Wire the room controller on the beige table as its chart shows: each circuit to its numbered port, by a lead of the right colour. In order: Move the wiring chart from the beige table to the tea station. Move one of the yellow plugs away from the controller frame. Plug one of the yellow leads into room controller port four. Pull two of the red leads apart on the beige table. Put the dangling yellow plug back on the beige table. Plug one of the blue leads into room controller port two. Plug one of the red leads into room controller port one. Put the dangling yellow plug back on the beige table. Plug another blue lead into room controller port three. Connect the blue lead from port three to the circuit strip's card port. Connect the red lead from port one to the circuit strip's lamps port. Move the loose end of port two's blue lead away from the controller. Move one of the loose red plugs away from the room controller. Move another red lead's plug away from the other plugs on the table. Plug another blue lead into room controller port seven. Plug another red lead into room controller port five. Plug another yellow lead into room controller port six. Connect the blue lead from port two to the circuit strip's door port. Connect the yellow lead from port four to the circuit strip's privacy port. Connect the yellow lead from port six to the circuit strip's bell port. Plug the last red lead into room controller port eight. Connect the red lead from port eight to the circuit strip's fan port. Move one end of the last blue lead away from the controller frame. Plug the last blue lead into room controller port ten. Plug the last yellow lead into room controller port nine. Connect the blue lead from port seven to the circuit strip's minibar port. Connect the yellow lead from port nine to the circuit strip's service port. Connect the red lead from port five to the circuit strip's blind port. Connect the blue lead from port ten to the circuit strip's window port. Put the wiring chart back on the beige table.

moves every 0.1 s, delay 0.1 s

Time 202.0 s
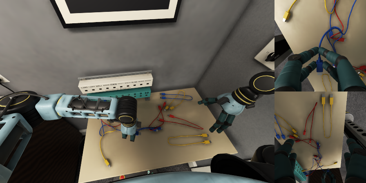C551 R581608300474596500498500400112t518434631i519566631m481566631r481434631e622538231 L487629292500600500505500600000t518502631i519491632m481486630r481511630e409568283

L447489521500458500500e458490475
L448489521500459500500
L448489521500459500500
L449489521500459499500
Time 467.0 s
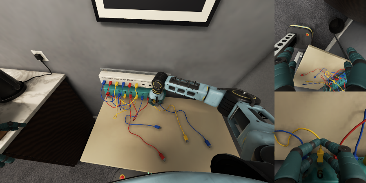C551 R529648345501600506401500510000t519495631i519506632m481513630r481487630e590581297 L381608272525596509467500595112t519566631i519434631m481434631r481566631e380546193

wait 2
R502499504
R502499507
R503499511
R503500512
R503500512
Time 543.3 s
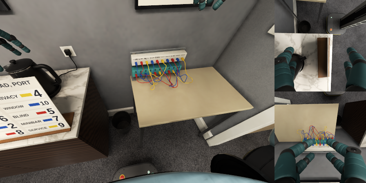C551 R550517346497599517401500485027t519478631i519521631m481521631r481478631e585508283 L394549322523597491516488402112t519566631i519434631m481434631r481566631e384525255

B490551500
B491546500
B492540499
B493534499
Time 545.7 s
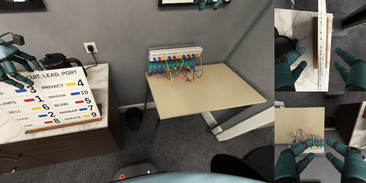C551 R550517346497599517401500485027t519478631i519521631m481521631r481478631e587508284 L399568320523597493519488403062t519538631i519460631m481461631r481540631e380534250

Lt500501500
Li500498500r500502500
Lt500491500i500509500m500508500r500492500
Lt500483501i500510501m500509501r500490501
Lt500484502i500511501m500511501r500489501
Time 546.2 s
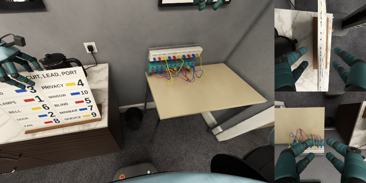C551 R550517346497599517401500485027t519478631i519521631m481521631r481478631e587508284 L399568320523597493519488403050t519533631i519466631m481466631r481534631e380534250

Lt500484500i500510500m500510500r500489500
Lt500482498i500511500m500511500r500489500
Li500511499m500511499r500489499
Li500511499m500511499r500489499
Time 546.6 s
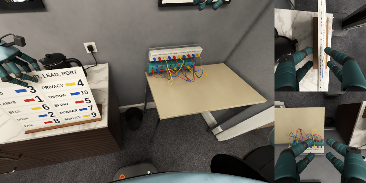C551 R550517346497599517401500485027t519478631i519521631m481521631r481478631e587508284 L399568320523597493519488403015t519510631i519479632m481479632r481521632e380534250

Lt500496499i500511498m500511498r500489498
Lt500496498i500511498m500511498r500489498
Lt500496498i500509498m500509498r500492498
Lt500496497i500510497m500507498
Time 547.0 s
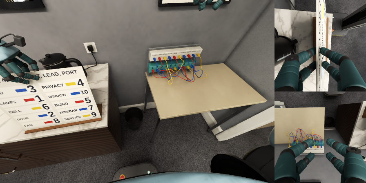C551 R550517346497599517401500485027t519478631i519521631m481521631r481478631e587508285 L399568320523597493519488403000t519506630i519490631m481491630r481508630e380534250

Lt500495497i500512496m500509497r500495498
Lt500494497i500513495m500512495r500492497
Li500514494m500513495r500489496
Lt500498500i500505498m500504499r500495499
L501497496t500488494i500520489m500519490r500480489
L502496492t500479487i500533477m500531478r500468477
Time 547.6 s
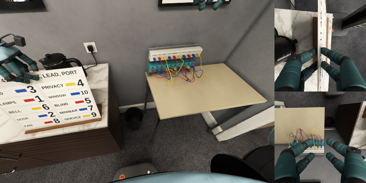C551 R550517346497599517401500485027t519478631i519521631m481521631r481478631e587508284 L399568320523597493519488403000t519507630i519492631m481493631r481508631e380534249

L504493487t500476484i500537472m500535472r500464472
L505490483r500465473e497496490
L506485479499500500500r500466474
L506481477
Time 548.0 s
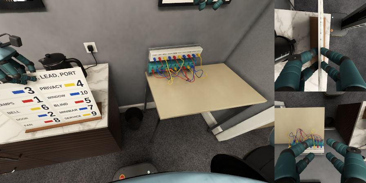C551 R550517346497599517401500485027t519478631i519521631m481521631r481478631e587508284 L401566315523597493519488403000t519506629i519493630m481494630r481507630e379533245

L507473474t500478485m500534473
L508469471
L514469468
L522475467
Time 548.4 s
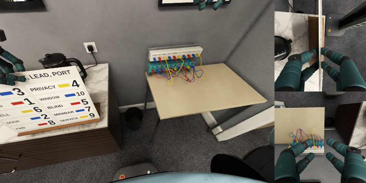C551 R550517346497599517401500485027t519478631i519521631m481521631r481478631e587508284 L403557306523597493519488403000t519506629i519494630m481494630r481507630e377532240

L533483466
L543490465
L549495464
L551496464e499497491
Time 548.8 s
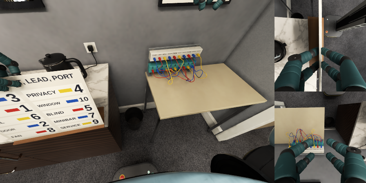C551 R550517346497599517401500485027t519478631i519521631m481521631r481478631e587508285 L416553294522597493519489403000t519506629i519494630m481494630r481507630e376533235

L551497464e501493493
L550497465
L543498469
L534498476
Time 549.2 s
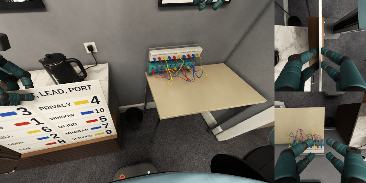C551 R550517346497599517401500485027t519478631i519521631m481521631r481478631e587508285 L432552283522597493519489403000t519506629i519494630m481494630r481507630e376531233

L520499485
L510498493
hold
hold
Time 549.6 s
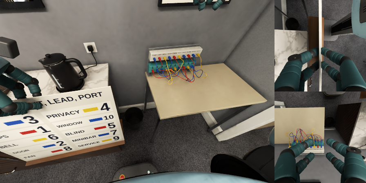C551 R550518346497599517401500485027t519478631i519521631m481521631r481478631e587508285 L437552279522597492519488403000t519506629i519494630m481494630r481507630e377530234

hold
hold
B501496500
B502489499
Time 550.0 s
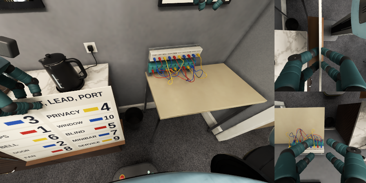C551 R550517346497599517401500485027t519478631i519521631m481521631r481478631e587508285 L438552279523597492519488403000t519506629i519494630m481494630r481507630e377530234

B504481498
B506474497
B508467497
B509460497
